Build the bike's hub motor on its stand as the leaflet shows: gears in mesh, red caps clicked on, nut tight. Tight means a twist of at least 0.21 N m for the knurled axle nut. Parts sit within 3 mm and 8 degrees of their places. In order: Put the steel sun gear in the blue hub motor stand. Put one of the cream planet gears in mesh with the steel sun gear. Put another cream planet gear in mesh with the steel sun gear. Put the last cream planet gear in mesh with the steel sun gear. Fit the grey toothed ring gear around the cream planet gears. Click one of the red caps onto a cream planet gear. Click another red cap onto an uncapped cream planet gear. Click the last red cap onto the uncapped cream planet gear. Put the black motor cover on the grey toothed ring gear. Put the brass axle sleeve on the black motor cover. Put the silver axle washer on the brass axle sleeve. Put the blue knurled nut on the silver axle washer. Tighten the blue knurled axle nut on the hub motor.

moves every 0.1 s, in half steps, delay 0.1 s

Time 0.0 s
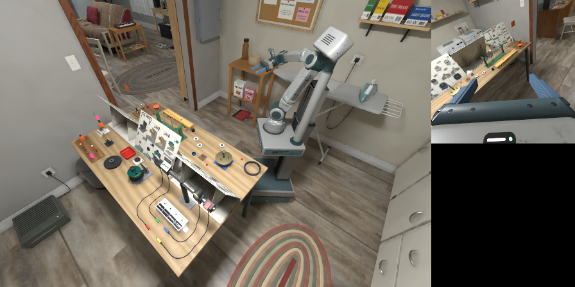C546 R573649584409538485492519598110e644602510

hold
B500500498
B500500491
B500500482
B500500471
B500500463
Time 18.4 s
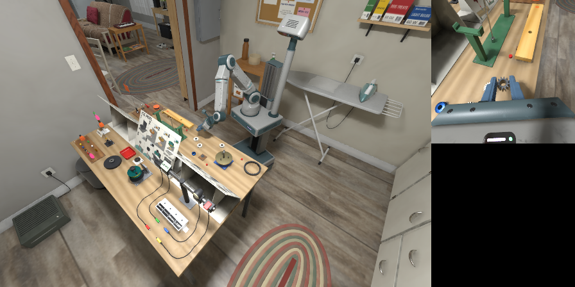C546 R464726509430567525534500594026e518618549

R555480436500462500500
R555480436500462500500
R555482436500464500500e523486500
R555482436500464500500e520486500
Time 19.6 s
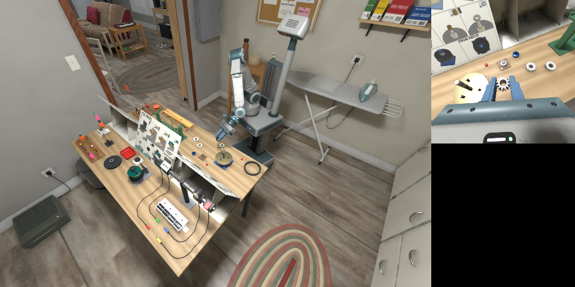C546 R502713466436567464451500587026e535609547

R559480440498464499500e504498501
R555482442498466499500
R544486453500472500500
R532490469500480500500
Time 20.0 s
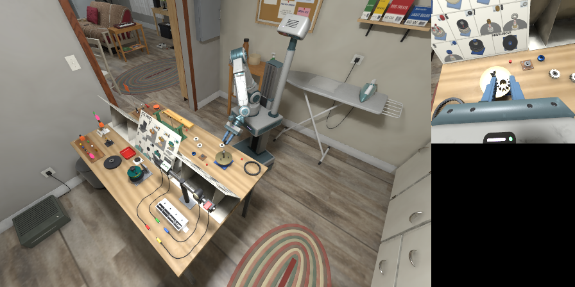C546 R514709453447567448430500571026e537608546

R517494485
hold
hold
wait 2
R490500490
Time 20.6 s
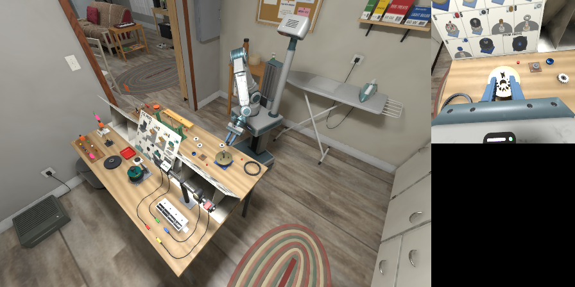C546 R517709450451567445426500567026e537608546

R478500476499500502500
R470500464
R469500461
R476504472
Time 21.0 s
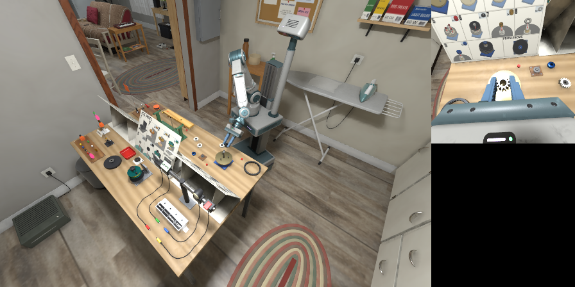C546 R513709446450567445426500567026e534611543

R488510483
hold
hold
R500500503
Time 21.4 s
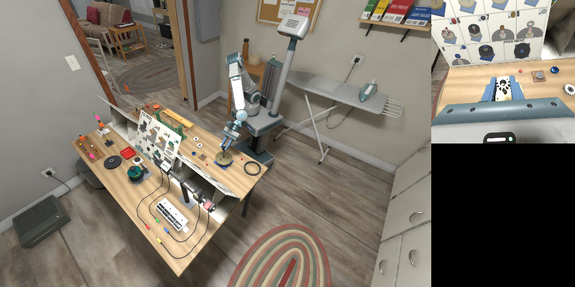C546 R510710441450567445426500567026e531614540

hold
hold
R500504500
R498508499
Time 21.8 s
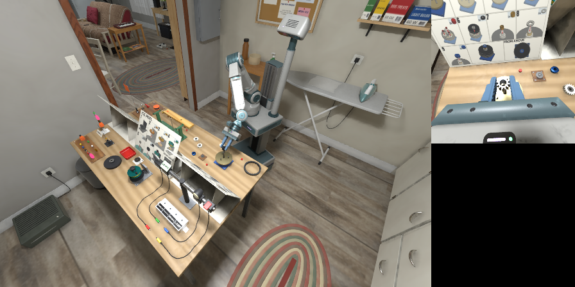C546 R510710442450567445426500567026e531614540

R498510499
R498510499
R500510500
R500508500
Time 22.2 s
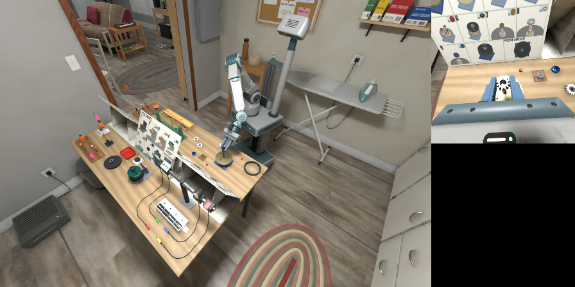C546 R510712441450567445426500567026e529615539

R499510502
R499506502
hold
hold
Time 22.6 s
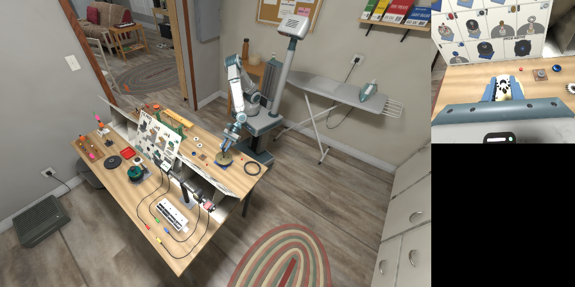C546 R510714441450567445426500567026e528616538

hold
R500518500
R497536500
R497550500
R497552500e463538476
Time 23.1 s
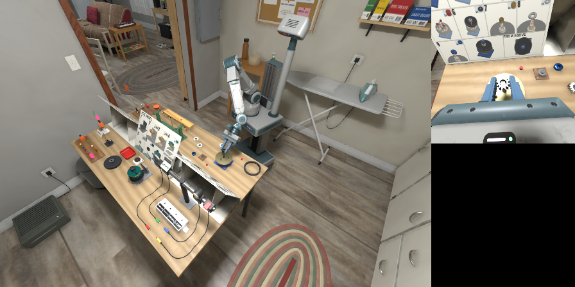C546 R510717441450567445426500567026e526618536

R497550500
R497540500
R497528500
R497518500
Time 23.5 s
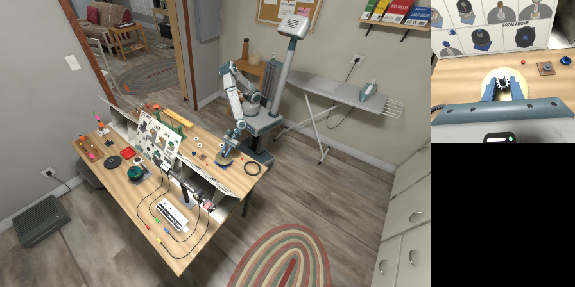C546 R510727441450567445426500567026e520625532

R497508500
hold
hold
R497500500500500500515
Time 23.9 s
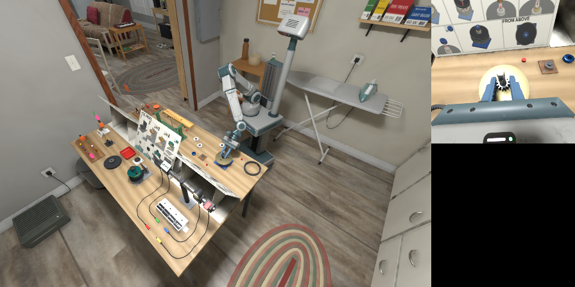C546 R510730441450567445426500567026e519627530

R497500500500500500508
hold
hold
R505490504
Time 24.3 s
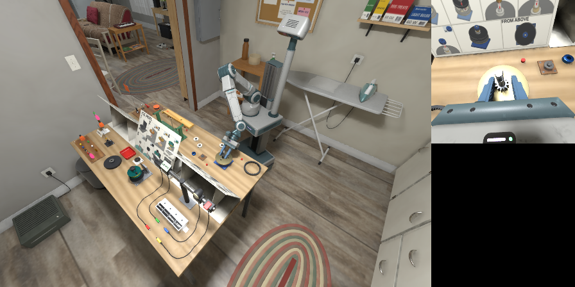C546 R509730441450567445426500567034e518627531

R511472511
R513450520500502500522
R506428525500504500500
R495414526500506500500
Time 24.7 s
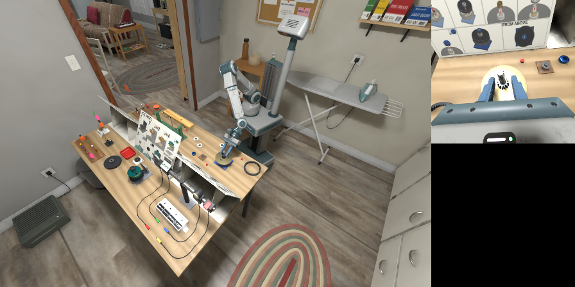C546 R511725444450567445426500567046e522622534

R483402525500508500500
R471400528500510500500
R463402532500510500500
R453414542500510500500
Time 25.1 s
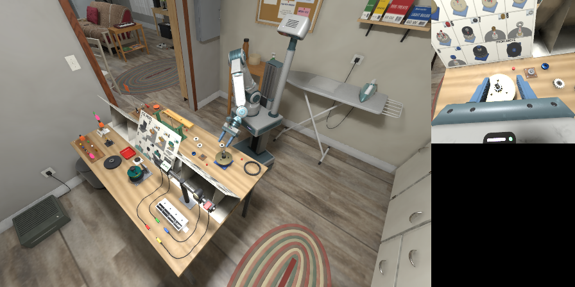C546 R508705449447567448430500571056e537608547

R438432553500510500500
R427456565502512501500
R421480570502512501500
R421508570500510500500
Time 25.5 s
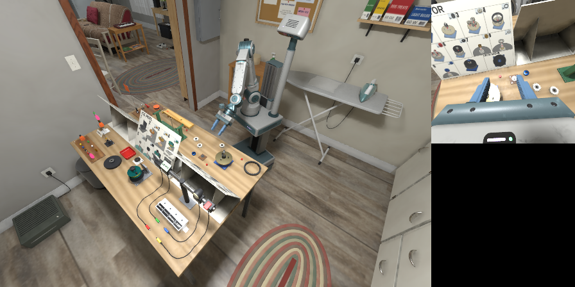C546 R498690459443566451435500576056e550601558

R422534568500510500500
R433562560500512500500e444516507
R450584545500512500500e413528501
R464596530500510500500
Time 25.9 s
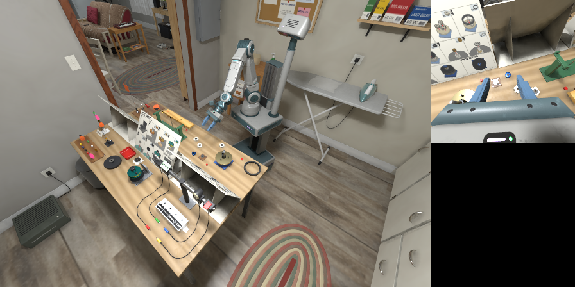C546 R480696475439567457442500581056e546602561

R474602520500510500500
R480606520500512500500
R480604520499512502500
R482590517499510502500
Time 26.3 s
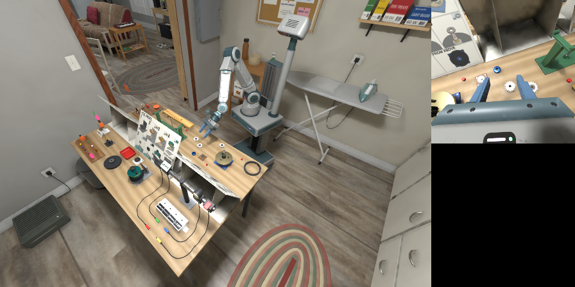C546 R474715480437567461448500585056e524612559

R489568511500506500500
R494540508500504500500
R496516505
hold
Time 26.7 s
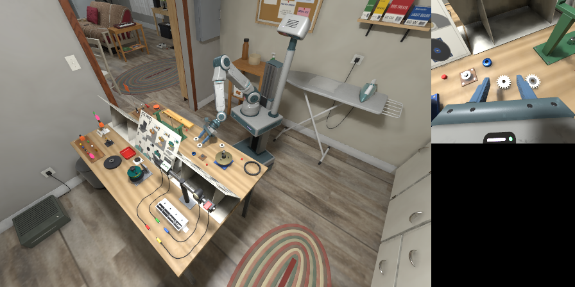C546 R471733483434566465453500588056e510623556

hold
R495510496500492500500
R489524491500482500500
R485532491501480498500
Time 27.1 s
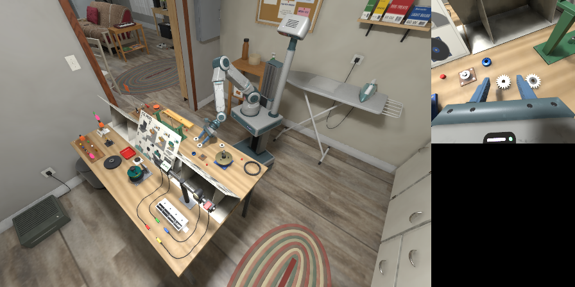C546 R470734483435566464452500587056e509624556

R487534490500480500500
R491534493500488500500
R491530495
R495516496
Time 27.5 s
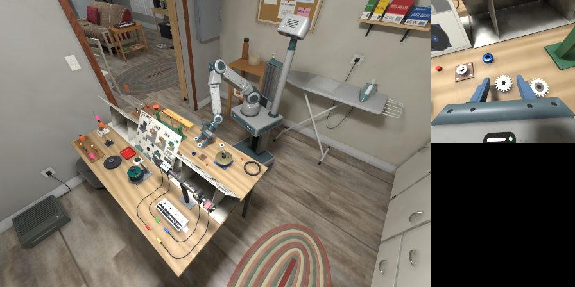C546 R468741481440567456441500581056e502631559

hold
R500500500
R500500500500500500460
R500500500500500500460
